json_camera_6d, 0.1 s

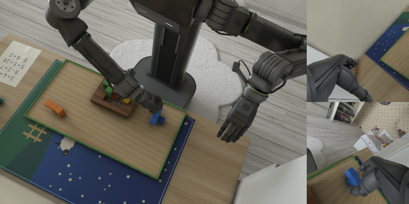R -6 20 1013, -6 44 90, 99 15 0, 25, tips 12 13 105, 13 65 105, 6 36 62, -8 34 55, -18 33 50. L 219 61 766, -7 44 90, 52 -75 41, 81, tips 13 10 103, 18 -89 104, 3 -90 105, -11 -90 102, -24 -88 86. Base. Camera 1006, 7 -44 -90
{"right": {"position": [-0.006, 0.020, 1.013], "rotation": [0.132, -0.888, 0.440, 0.989, 0.147, 0.000], "gripper": 0.025, "thumb": [0.012, 0.013, 0.105], "index": [0.013, 0.065, 0.105], "middle": [0.006, 0.036, 0.062], "ring": [-0.008, 0.034, 0.055], "little": [-0.018, 0.033, 0.050]}, "left": {"position": [0.219, 0.061, 0.766], "rotation": [-0.849, -0.498, 0.176, 0.524, -0.748, 0.407], "gripper": 0.081, "thumb": [0.013, 0.010, 0.103], "index": [0.018, -0.089, 0.104], "middle": [0.003, -0.090, 0.105], "ring": [-0.011, -0.090, 0.102], "little": [-0.024, -0.088, 0.086]}, "base": [0.000, 0.000, 0.000]}

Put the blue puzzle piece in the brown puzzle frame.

{"right": {"position": [0.011, 0.034, 1.008], "rotation": [0.375, -0.819, 0.435, 0.925, 0.364, -0.111], "gripper": 0.025, "thumb": [0.013, 0.013, 0.105], "index": [0.013, 0.065, 0.105], "middle": [0.006, 0.036, 0.061], "ring": [-0.008, 0.034, 0.055], "little": [-0.017, 0.033, 0.049]}, "left": {"position": [0.219, 0.061, 0.766], "rotation": [-0.849, -0.498, 0.177, 0.524, -0.748, 0.407], "gripper": 0.081, "thumb": [0.013, 0.010, 0.103], "index": [0.018, -0.089, 0.104], "middle": [0.003, -0.090, 0.105], "ring": [-0.011, -0.090, 0.102], "little": [-0.024, -0.088, 0.086]}, "base": [0.000, 0.000, 0.000]}
